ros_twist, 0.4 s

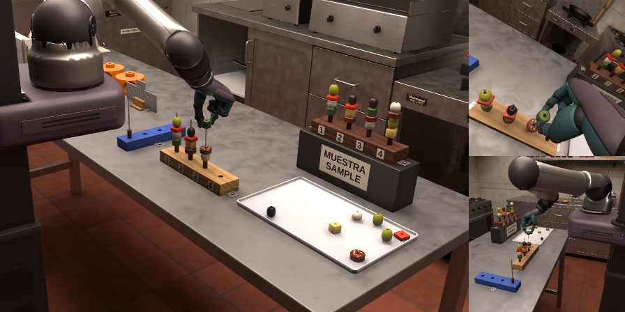R 401 20 157, -2 21 -98, 99 11 0, 9, tips 15 30 125, 16 62 126, 7 45 63, -10 42 56, -22 42 51. Base. Camera -319 -1090 657, 54 74 -41, 82 -57 5

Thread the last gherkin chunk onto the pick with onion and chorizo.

twist: {linear: {x: -0.001, y: 0.001, z: -0.089}, angular: {x: 0.00, y: 0.00, z: 0.00}}
gripper: {position: 0.000}
thumb: {thumb_x: 0.000, thumb_y: 0.000, thumb_z: 0.000}
index: {index_x: 0.000, index_y: 0.000, index_z: 0.000}
middle: {middle_x: 0.000, middle_y: 0.000, middle_z: 0.000}
ring: {ring_x: 0.000, ring_y: 0.000, ring_z: 0.000}
little: {little_x: 0.000, little_y: 0.000, little_z: 0.000}
cmd_vel: {linear: {x: 0.000, y: 0.000}, angular: {z: 0.000}}
